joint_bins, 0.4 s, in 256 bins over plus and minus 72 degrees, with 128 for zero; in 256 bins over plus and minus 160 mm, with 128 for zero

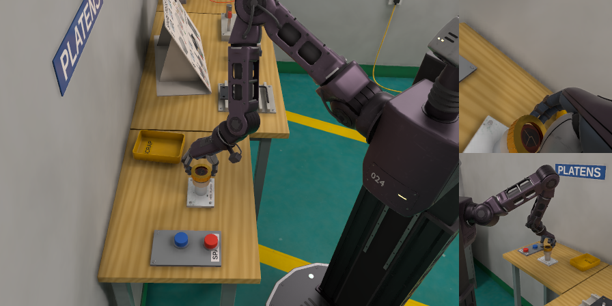R joints -24 127 -27 138 -155 52 -38, 329 -394 942, 0 0 -100, 68 -73 0, 48, tips 12 8 104, 20 69 105, 6 69 105, -8 36 47, -18 35 43. Torso joints 691. Base. Camera 794 210 1758, -49 -52 -70, -77 64 6

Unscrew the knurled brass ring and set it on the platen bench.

144 134 127 117 158 117 106 106 128 126 129 128 129 128 128 130 128 128 128 128 128 128 128 129 128 128 128
